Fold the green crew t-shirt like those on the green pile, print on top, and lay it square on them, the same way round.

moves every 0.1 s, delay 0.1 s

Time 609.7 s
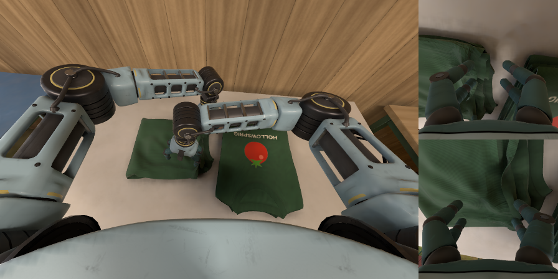C558 R476617308480598504596521482084t519450631i519550631m481552631r481450631e564561307 L497621346493600500600507502046t519531631i519470631m481469631r481531631e437547309 E500558

R517497499499497500500 L496500500500495504500
R517497499 L496500500500495503500
R516499498500498500500 L495500501500495503500
R514502498500498500500 L495500501500495503500
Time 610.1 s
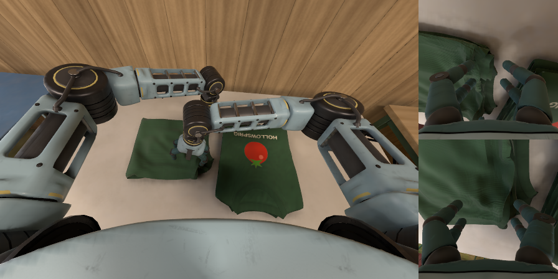C558 R482616308479598503597521485084t519450631i519550631m481551631r481450631e570561306 L496621347489599500599511508046t519531631i519470631m481469631r481531631e438547309 E500558

R511507498 L496501500499496504500
R508511499 L497503500499496504500
R505514499 L498506500499496504500
R503516499 L499510499500496504500
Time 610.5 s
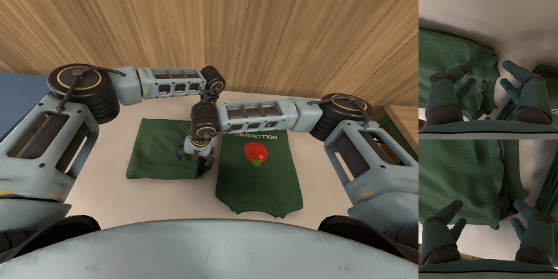C558 R486617307479598503597521487084t519450631i519550631m481551631r481450631e574561305 L494621347485599498598515513046t519531631i519470631m481469631r481531631e440547309 E500558

R502517499 L499513499500496503500
R501517498 L500515499
R501513499 L500513499
hold
